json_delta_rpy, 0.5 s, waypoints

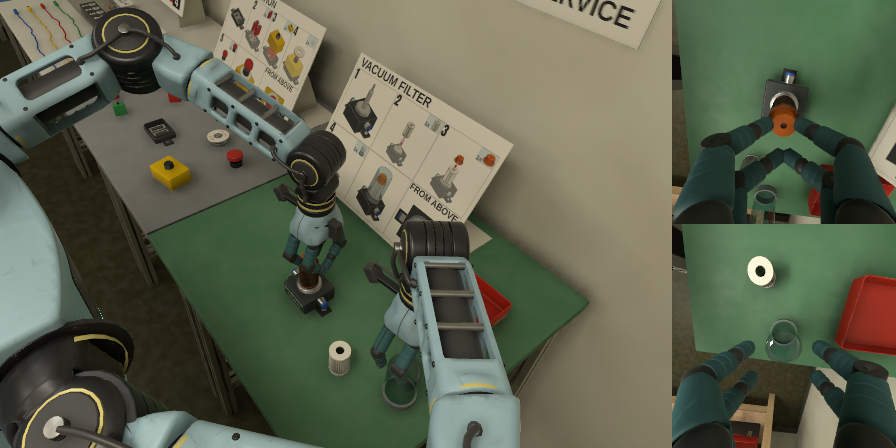R 443 -264 131, 0 0 -100, 100 8 0, 58, tips 19 -37 131, 19 37 131, -19 37 131, -19 -37 131. L 463 -32 110, 0 0 -100, 99 11 0, 18, tips 19 17 130, 19 -17 130, -19 -5 126, -19 5 126. Base. Camera 105 -465 762, 48 52 -71, 75 -66 2

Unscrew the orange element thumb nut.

{"right": {"position": {"x": -0.1, "y": -0.4, "z": 0.0}, "grip": 0.53, "thumb": {"thumb_x": 0.0, "thumb_y": -0.2, "thumb_z": 0.0}, "middle": {"middle_x": 0.0, "middle_y": 0.1, "middle_z": 0.0}, "ring": {"ring_x": 0.0, "ring_y": -0.1, "ring_z": 0.0}}, "left": {"position": {"x": 15.6, "y": 15.8, "z": 0.8}, "rotation": {"roll": -0.1, "pitch": -0.3, "yaw": 76.2}, "grip": 0.03, "thumb": {"thumb_x": -0.1, "thumb_y": -19.4, "thumb_z": -8.7}, "index": {"index_x": 0.0, "index_y": 30.5, "index_z": -16.0}, "middle": {"middle_x": 0.0, "middle_y": 17.7, "middle_z": -10.9}, "ring": {"ring_x": 0.0, "ring_y": -17.7, "ring_z": -10.9}}, "base": {"forward": 0.1, "left": 0.2, "turn_left": 0.0}}
